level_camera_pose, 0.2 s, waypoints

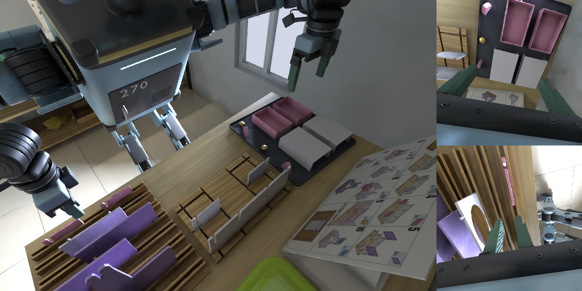R -355 462 236, 1 100 0, -66 0 75, 22. L 230 323 539, 0 100 0, 81 1 58, 110. Base. Camera 1322, -3 73 68, 100 4 0
R411616309501600500434500575022 L558581385500600500581501558110 B500500500

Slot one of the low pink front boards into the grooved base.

R401618303500600500434500575022 L558581385500600500581500558110
